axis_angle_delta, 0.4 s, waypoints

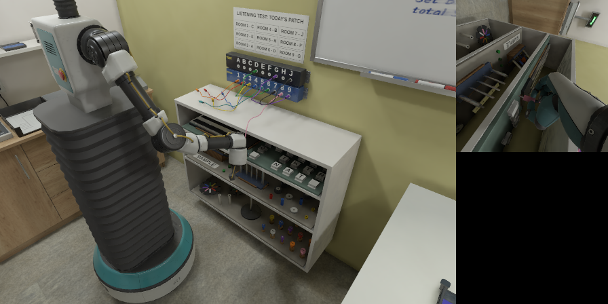R 465 -364 742, 87 -2 -49, -1 100 -7, 0, tips 18 35 106, 19 56 107, 6 44 70, -10 40 61, -21 40 56. Base. Camera -396 -1081 1549, 59 56 -58, 68 -73 -3

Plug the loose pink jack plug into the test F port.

position: -0.1 0.0 0.5; rotation: 0.67 0.74 0.00 1.0; thumb: 0.2 1.4 -0.7; index: 0.2 -1.4 -0.8; middle: 0.0 0.0 -0.5; ring: 0.0 0.0 -0.3; little: 0.0 0.1 -0.3
base: 0.1 0.0 0.0
